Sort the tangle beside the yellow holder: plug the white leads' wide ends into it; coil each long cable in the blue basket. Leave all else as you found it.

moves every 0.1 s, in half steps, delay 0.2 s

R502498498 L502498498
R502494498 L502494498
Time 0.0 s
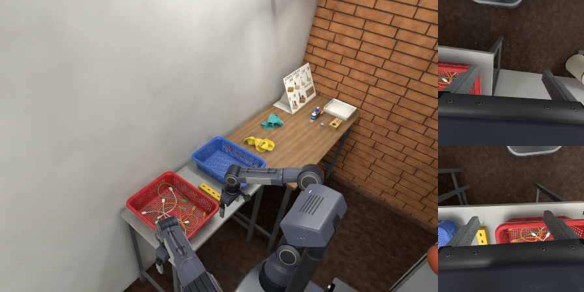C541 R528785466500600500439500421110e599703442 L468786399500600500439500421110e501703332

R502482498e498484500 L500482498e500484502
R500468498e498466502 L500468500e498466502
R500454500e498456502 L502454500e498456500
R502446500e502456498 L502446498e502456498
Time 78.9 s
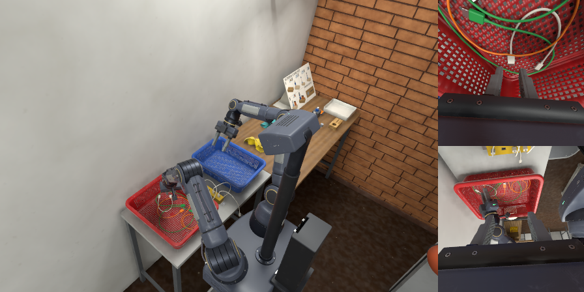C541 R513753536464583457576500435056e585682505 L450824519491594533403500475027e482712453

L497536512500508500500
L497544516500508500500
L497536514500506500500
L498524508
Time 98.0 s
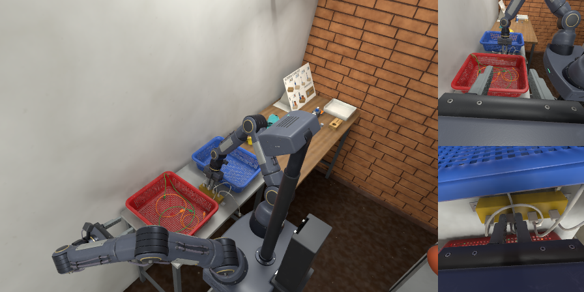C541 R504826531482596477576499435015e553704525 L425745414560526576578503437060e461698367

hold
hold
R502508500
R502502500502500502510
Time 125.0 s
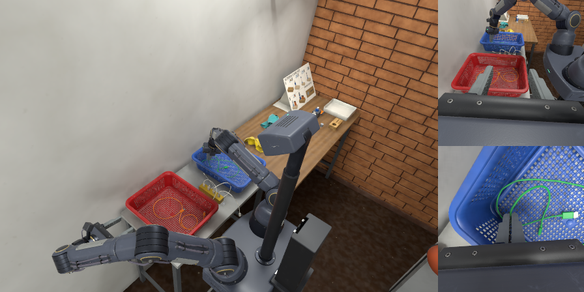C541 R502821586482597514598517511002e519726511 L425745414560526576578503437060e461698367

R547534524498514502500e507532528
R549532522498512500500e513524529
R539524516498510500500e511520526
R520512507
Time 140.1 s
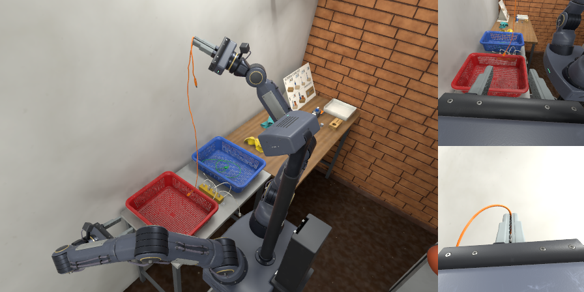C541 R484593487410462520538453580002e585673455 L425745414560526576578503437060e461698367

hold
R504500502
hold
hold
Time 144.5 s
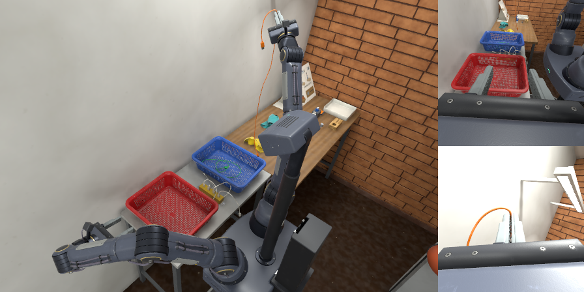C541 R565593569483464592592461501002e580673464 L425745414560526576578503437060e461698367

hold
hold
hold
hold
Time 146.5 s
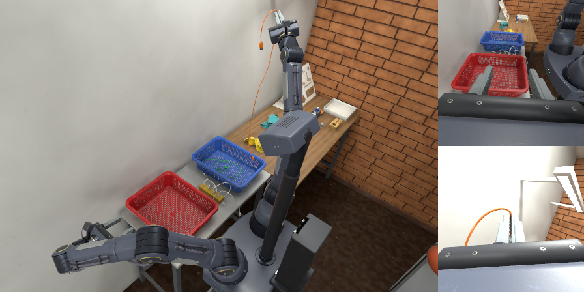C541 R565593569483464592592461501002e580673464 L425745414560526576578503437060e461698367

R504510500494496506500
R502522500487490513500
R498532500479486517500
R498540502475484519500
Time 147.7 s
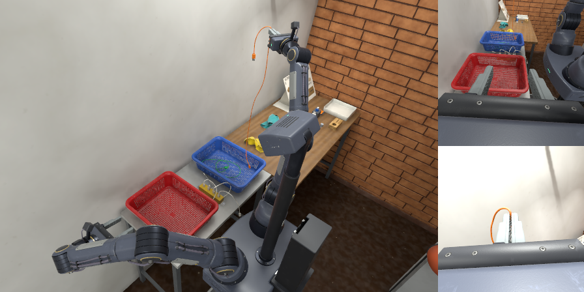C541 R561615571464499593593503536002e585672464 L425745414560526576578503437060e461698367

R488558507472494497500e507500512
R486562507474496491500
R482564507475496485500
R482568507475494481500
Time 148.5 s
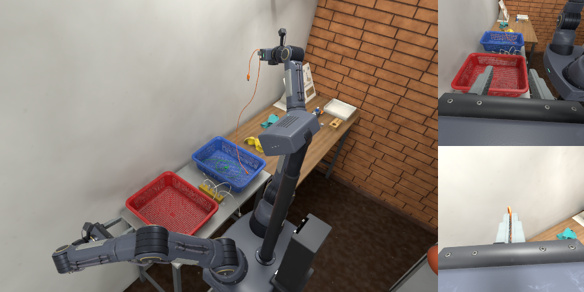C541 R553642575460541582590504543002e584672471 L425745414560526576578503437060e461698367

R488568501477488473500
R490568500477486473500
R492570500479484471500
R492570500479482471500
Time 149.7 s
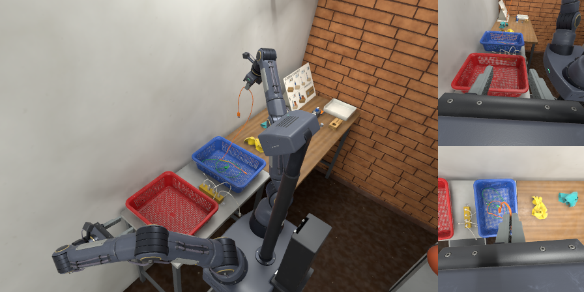C541 R544690576480592533555482582002e570677491 L425745414560526576578503437060e461698367

R494570500483444473500
R492570502483432473500
R488570505485422477500
R486570507489414480500
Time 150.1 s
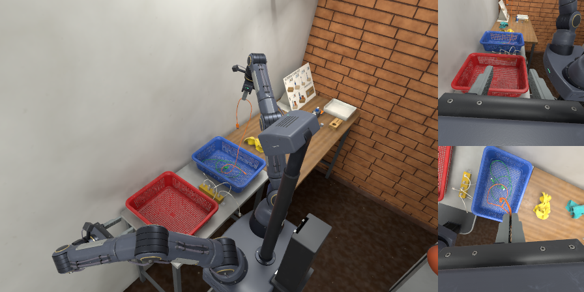C541 R542706576490599513511488599002e564682500 L425745414560526576578503437060e461698367

R484568507495408486500
R480568509500402492500
R474568509504398496500
R470568505508394498500e498498492
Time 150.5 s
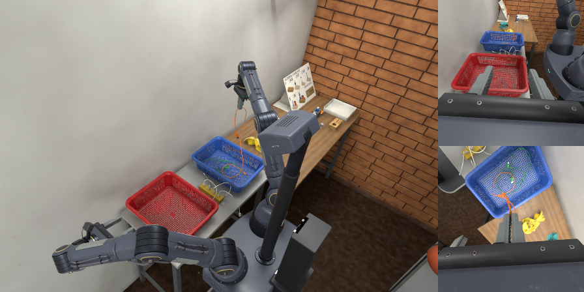C541 R538721578496600504444495583002e561684504 L425745414560526576578503437060e461698367

R466564502510394500500
R464566496510390500500
R461566490512390499500
R461566484512394497500
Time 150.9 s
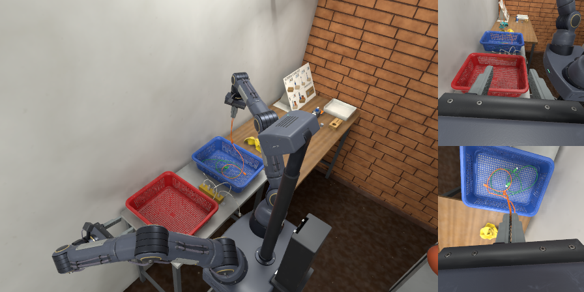C541 R530737579494600506401493515002e562683502 L425745414560526576578503437060e461698367

R463568476512392497500
R466566468512396497500
R472568459514400497500
R480568453514406497500
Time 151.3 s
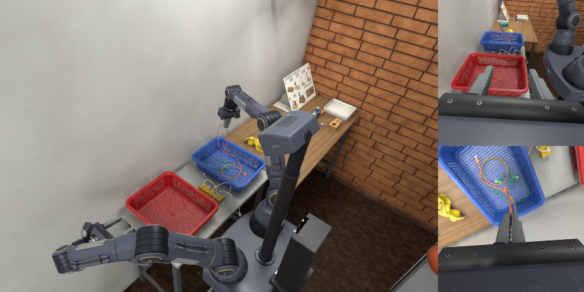C541 R521752574490599508421497438002e566682501 L425745414560526576578503437060e461698367

R488568447516406495500
R497566444516410495500e524490489
R511566441516412495500
R523562443516414493500
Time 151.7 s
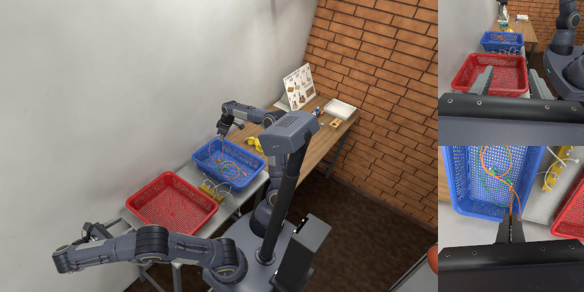C541 R518768562486598511482509402002e571680499 L425745414560526576578503437060e461698367

R534560446518410493500
R542560450518410493500
R552560458518414491500
R556558465520416491500
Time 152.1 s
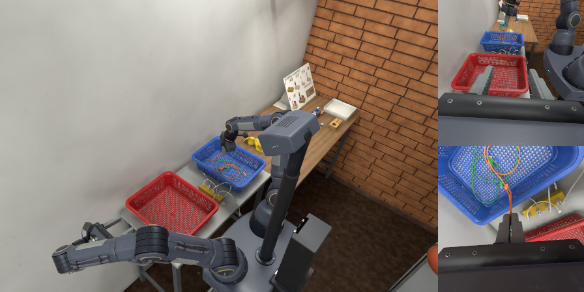C541 R524782550483597514547521414002e580679498 L425745414560526576578503437060e461698367

R563560473520416491500
R565558481520420491500
R568558493520422489500
R564554505518426489500
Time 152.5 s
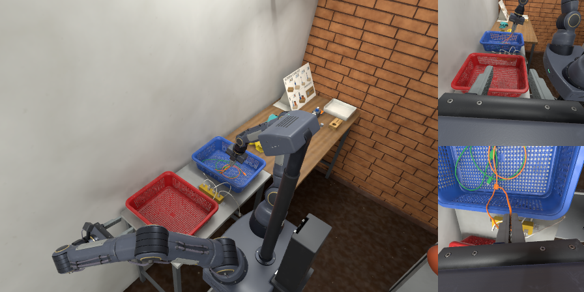C541 R537795544480596517589525462002e587679500 L425745414560526576578503437060e461698367

R557552519516430489500
R548550536513436487500
R538546550511442487500e517538561
R533546563509444488500e529548567
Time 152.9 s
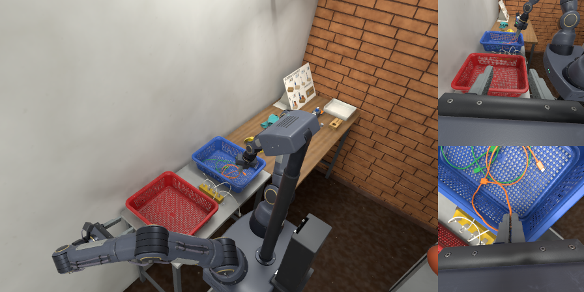C541 R549807548479596517597519515002e589683508 L425745414560526576578503437060e461698367

R529544569510450490500e535554566
R523544571508456492500e541560564
R517542565506460492500e551566560
R513540557506462492500e563576553
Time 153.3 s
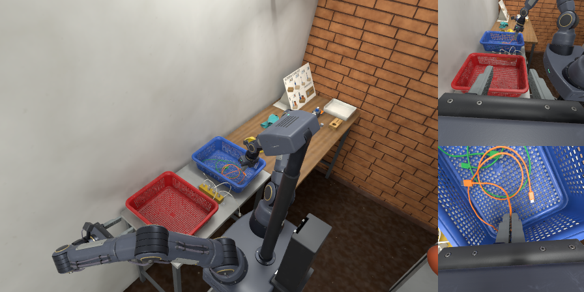C541 R554817563480597515585509552002e597695523 L425745414560526576578503437060e461698367

R504538546508466494500e560576545
R496538534508468494500e554580542
R485536521506472494500e534572534
R480532511504476496500e519564529
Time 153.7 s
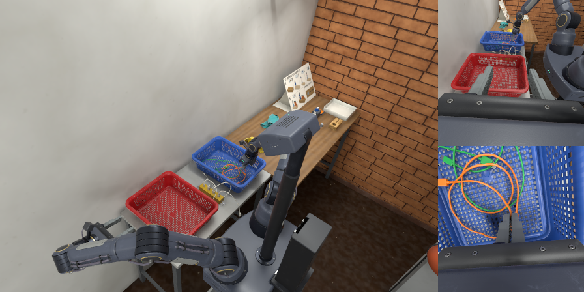C541 R555826573482597514568502574002e610712533 L425745414560526576578503437060e461698367

R486518503502486498500e511538518
R498504500
hold
hold
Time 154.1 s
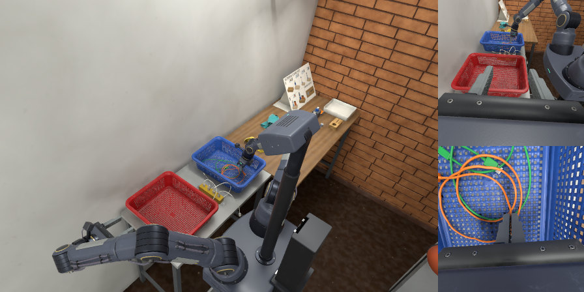C541 R553831575483598514559499581002e613721537 L425745414560526576578503437060e461698367

hold
hold
R500498496
R498498496
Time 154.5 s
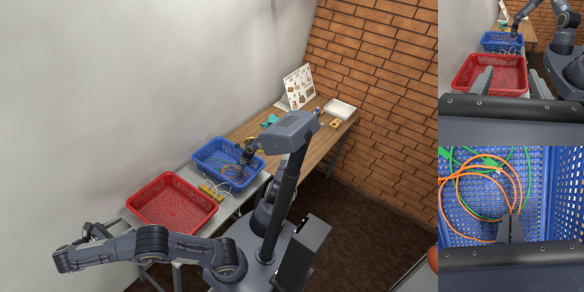C541 R553831575483598514559499581002e613721537 L425745414560526576578503437060e461698367

hold
hold
hold
R494510498500494498500
R486522499502488498500e495528514
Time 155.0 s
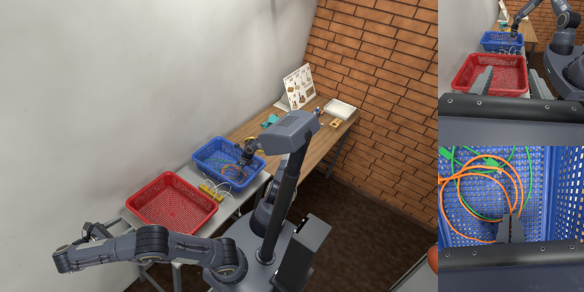C541 R552831575483598514559499581002e612721537 L425745414560526576578503437060e461698367

R490516500502490498500e502524510
hold
hold
hold
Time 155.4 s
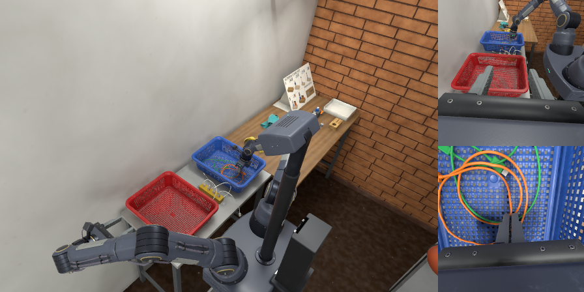C541 R550834575483598513554498584002e612725539 L425745414560526576578503437060e461698367

R500500498500500500520
hold
hold
hold
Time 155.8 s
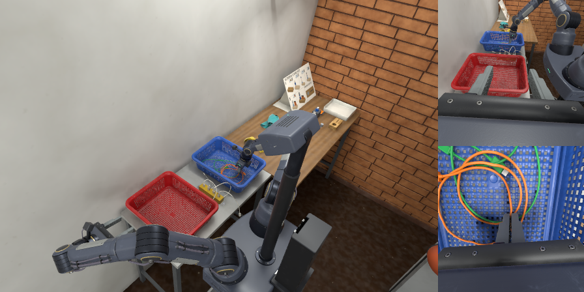C541 R550834575483598513554498584002e612725539 L425745414560526576578503437060e461698367

hold
hold
R502498500
R504490498
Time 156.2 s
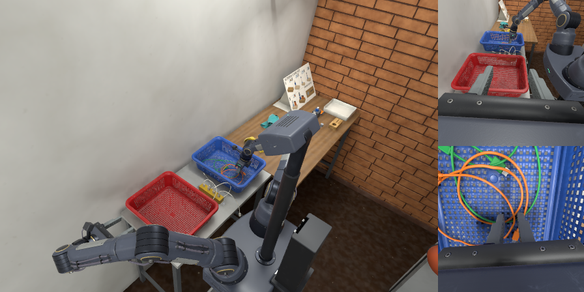C541 R550834575483598513554498584022e612725539 L425745414560526576578503437060e461698367

R506480496e516496491
R510464492e529496485
R512448489500502500500e537488478
R511434487494512498500e523474477
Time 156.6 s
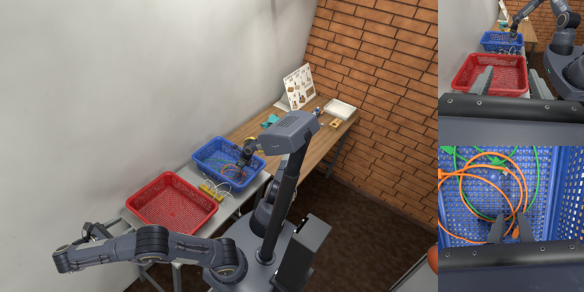C541 R551830574483598514554497584022e615724537 L425745414560526576578503437060e461698367

R512422489490524494500e503458476
R508406492483538489500
R504398494481550485540
R492398498487562483540
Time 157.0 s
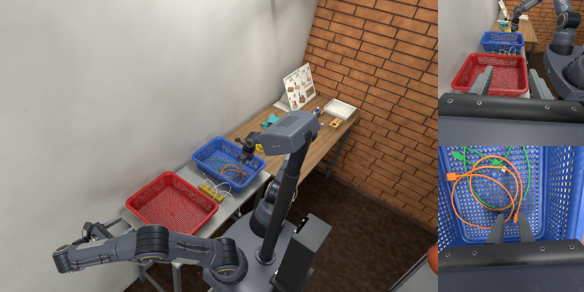C541 R553813572490599509568500574022e617715532 L425745414560526576578503437060e461698367

R480406503497572484540
R464418508511580485540
R455430512522584489540e438470495
R447432514530586493540e438476497
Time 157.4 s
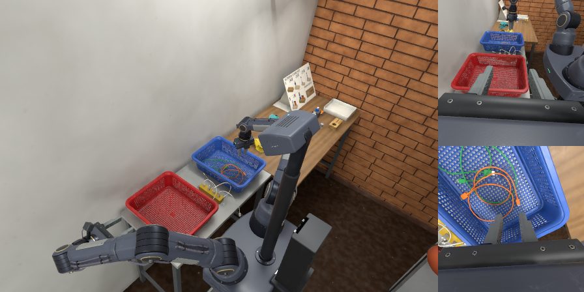C541 R549792573505600508596493529042e605703528 L425745414560526576578503437060e461698367

R447434514534586496540e436480499
R449436514536582500530e438486499
R455442512536572502500e442492499
R466458510528554503500
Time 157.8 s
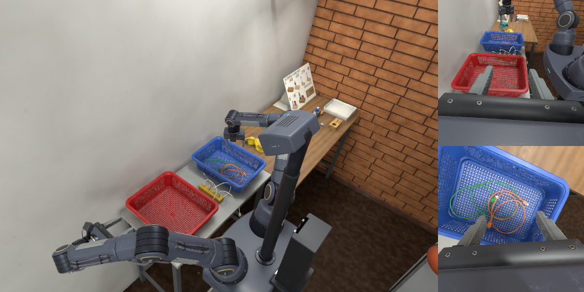C541 R537778576519595524593491463099e592699527 L425745414560526576578503437060e461698367

R480474505518534503500
R492486502508516502500
R500496500502504502500
hold
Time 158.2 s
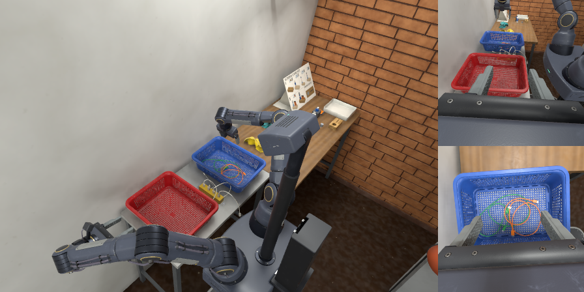C541 R531771578526591532578499438101e585698527 L425745414560526576578503437060e461698367

hold
R502498500
hold
hold
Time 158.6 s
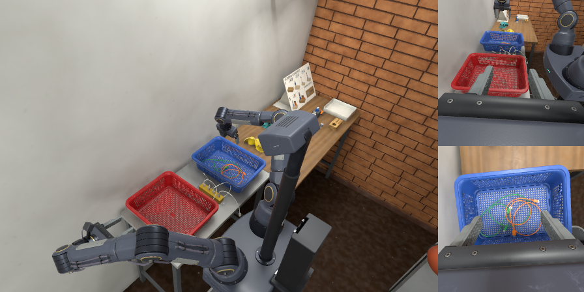C541 R531771578525591532578500438101e585698527 L425745414560526576578503437060e461698367

hold
hold
hold
hold
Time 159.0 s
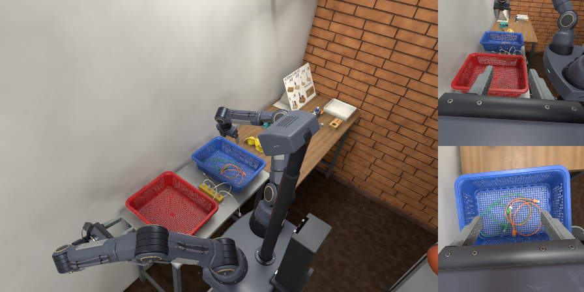C541 R531771578525592532578500438101e585698527 L425745414560526576578503437060e461698367

hold
hold
hold
hold
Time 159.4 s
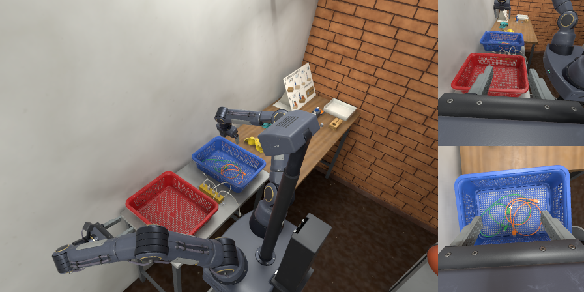C541 R531771578525592532578500438101e585698527 L425745414560526576578503437060e461698367

done
